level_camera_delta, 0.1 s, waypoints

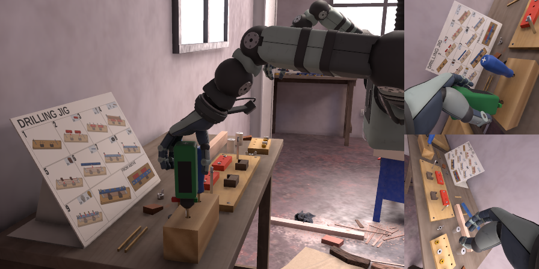R 260 146 1486, 1 100 0, -97 1 -24, 22, tips 13 22 105, 20 57 106, 6 56 106, -8 34 55. L -29 256 796, -5 99 -14, 86 -3 -50, 66, tips 13 0 105, 17 -79 105, 3 -79 105, -11 -79 102. Base. Camera 432, 0 23 97, 100 0 0

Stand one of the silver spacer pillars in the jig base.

R500500500500500500499t500500500i500499500m500500500r500500500 L500470500t500500499i500500500m500500500r500500500 B500500500
